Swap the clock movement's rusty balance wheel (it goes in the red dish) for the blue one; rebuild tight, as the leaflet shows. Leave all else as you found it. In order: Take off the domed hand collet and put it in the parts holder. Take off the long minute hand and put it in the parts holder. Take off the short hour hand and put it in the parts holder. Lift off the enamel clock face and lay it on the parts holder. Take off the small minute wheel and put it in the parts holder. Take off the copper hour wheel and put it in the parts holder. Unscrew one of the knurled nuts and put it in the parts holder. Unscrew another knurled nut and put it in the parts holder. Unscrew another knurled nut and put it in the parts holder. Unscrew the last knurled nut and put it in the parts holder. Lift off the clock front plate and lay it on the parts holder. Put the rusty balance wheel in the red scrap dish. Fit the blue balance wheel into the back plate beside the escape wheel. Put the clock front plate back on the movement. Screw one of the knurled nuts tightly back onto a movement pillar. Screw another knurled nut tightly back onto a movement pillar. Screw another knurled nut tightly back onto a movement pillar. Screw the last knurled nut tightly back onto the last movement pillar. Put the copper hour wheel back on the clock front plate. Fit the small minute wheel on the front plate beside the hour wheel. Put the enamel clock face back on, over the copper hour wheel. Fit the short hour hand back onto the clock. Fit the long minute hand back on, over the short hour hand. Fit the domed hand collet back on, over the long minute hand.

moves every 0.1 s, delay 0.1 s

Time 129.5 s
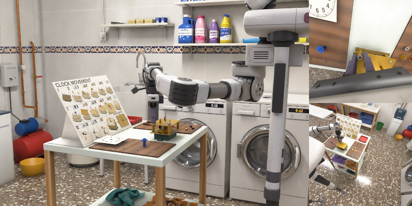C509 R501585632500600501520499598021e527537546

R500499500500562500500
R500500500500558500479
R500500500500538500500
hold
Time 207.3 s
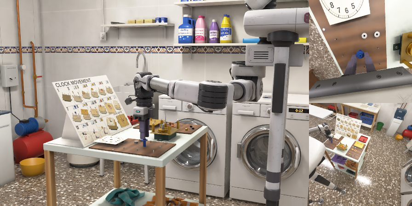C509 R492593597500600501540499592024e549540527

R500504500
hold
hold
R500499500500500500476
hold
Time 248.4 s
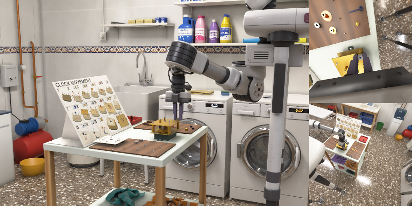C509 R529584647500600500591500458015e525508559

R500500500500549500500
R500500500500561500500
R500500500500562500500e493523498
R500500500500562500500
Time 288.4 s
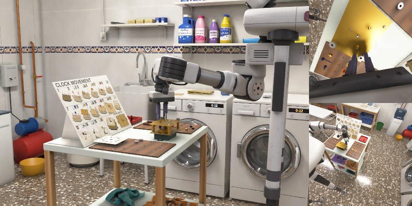C509 R511585654500600500419500442021e518518564

R500500500501439500500
R500500499500438501500e505488500
R500500500500438501500e501500501
R500500501500442500479
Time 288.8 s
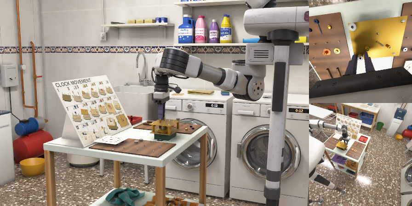C509 R510585654499600500503500400021e520514565

R500500500500463500500
R500500499500485500500
hold
hold
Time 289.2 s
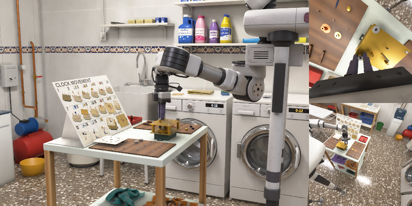C509 R510585654500600500536500407015e520513565

hold
hold
hold
R500500499500518500500
R500500499499536500500
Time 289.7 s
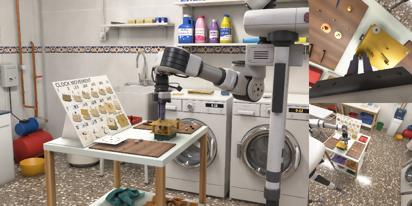C509 R510585654500600501529501404014e520513565

R500500499499546500500e495516498
R501500499500547500500
R501500499500546499500
R501500499500546499500
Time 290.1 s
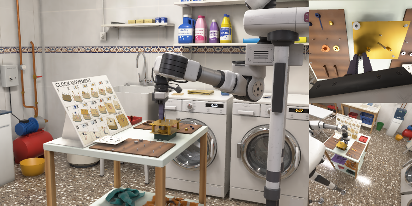C509 R510585654500600501466501406014e518519564

R501500499500546500500
R501500499500546500500
R501500499499546500500
R501500500499546500500
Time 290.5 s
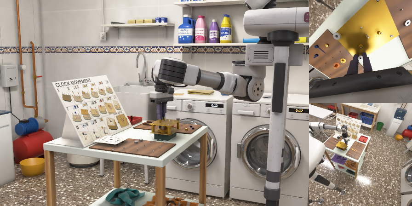C509 R510585654499600501416500446014e518523563

R501500500499546499500
R501500500500546499500
R501500499500546499500e498514499
R501500500500546500500
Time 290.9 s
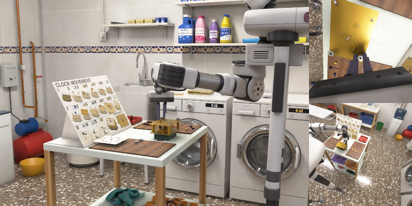C509 R510585654500600501400500507014e517528563

R501500500500546500500
R501500500500546499500
R502500500500546499500
R502500500500546499500
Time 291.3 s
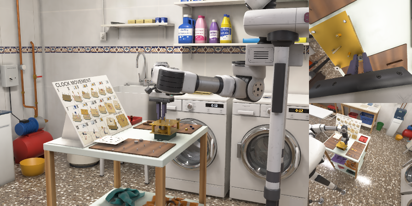C509 R510585654500600501425500566014e516531563

R502500500500546500500
R502500500500546500500
R502500499500546499500
R502500499500544499500
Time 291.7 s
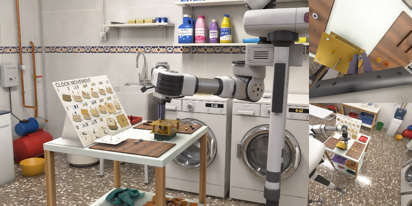C509 R510585654500600501479499598014e515534564

R500500500500487500500
hold
hold
hold
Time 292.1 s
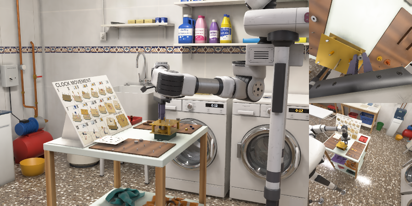C509 R510585654500600501469499595014e516534564

hold
R500500500500515500500
R500500500500530500500
R500500500500538500500
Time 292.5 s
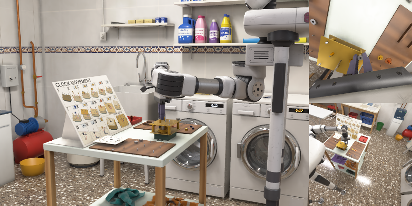C509 R510585654500600501487499599015e515534564

R500500500500537500500
R500500500500524500500
R500500500500510500500
hold
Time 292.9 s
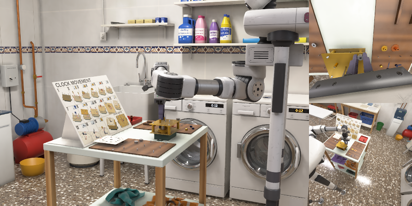C509 R510585654500600501522499598015e515536564

hold
R500500500500500500510
hold
hold
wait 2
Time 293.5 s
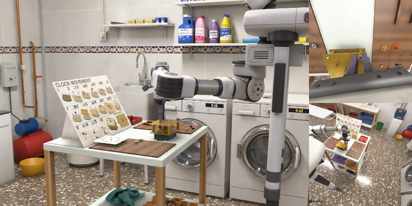C509 R510585654500600501522499598025e515536564

hold
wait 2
R500496500500493500500
R500490500500483500500
R500480500499472500500
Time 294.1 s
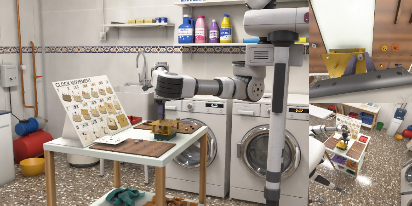C509 R510584654500600501516499599025e515534564

R499475499499463500500
R496480493500458500500
R491489485500457500500
R483496472500458500500e514495476
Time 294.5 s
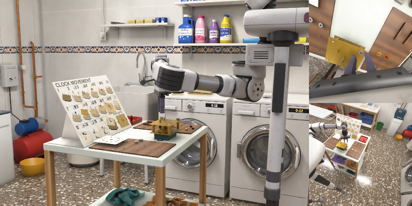C509 R509576652500600500464500593025e518527562

R477499462500458500500
R473502455500457501500
R471504452500457501500
R471514452500458500500
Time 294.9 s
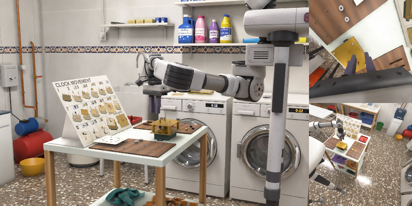C509 R500576636500600500417500556025e527526548

R471526452500458500500
R472538453500458500500
R473542455500458500500
R479535464499458500500
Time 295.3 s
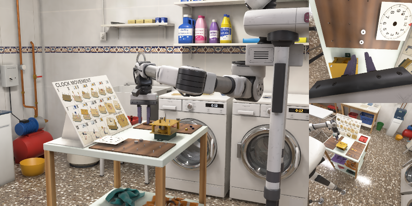C509 R488587617500600501400500499025e535531538

R485523475499459500500
R492513487499467501500
R497507495500477501500e501505499
R499503499500488501500
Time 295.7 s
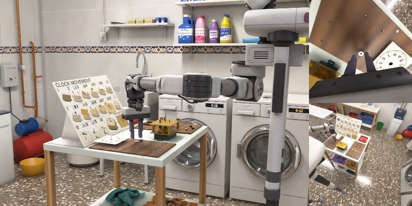C509 R483596608500600500414500450025e537534536

hold
hold
hold
hold
R501505501
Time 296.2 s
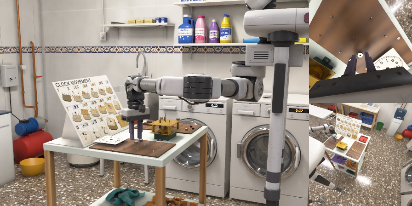C509 R483596608500600500417500444025e537534536

R501511501
R501512500
R500509500
R500504500500499500500
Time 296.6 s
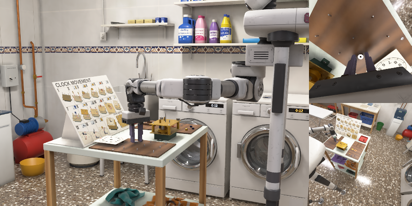C509 R483600608500600501417500444025e537536536

hold
hold
R500500499500500500475
hold
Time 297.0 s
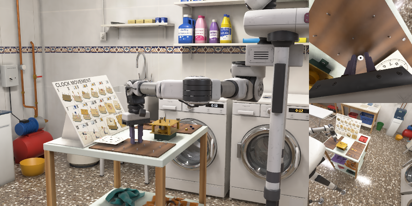C509 R483601608500600501418500443025e537536536

hold
hold
hold
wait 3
R500497500500492500500
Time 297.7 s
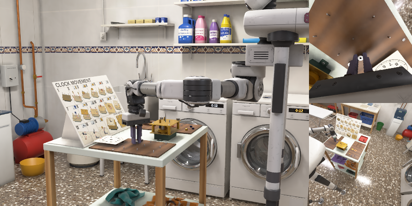C509 R483601608500600501418500443015e537536536

R500494500500481500500
R500488500500468500500
R500483501500458500500
R503474505500453500500
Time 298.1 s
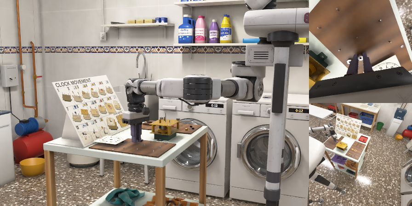C509 R483597608500600501440500420015e537533536

R507467511500452500500
R515465520500452500500
R521469528500451500500
R525479534500451500500
